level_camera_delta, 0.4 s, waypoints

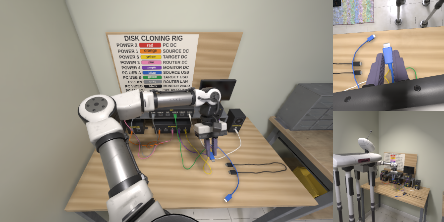R 178 435 290, 10 88 -46, -98 1 -18, 16. Base. Camera 672, 0 61 79, 100 0 0

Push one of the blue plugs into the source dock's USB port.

R432480518505437503484 B500500500
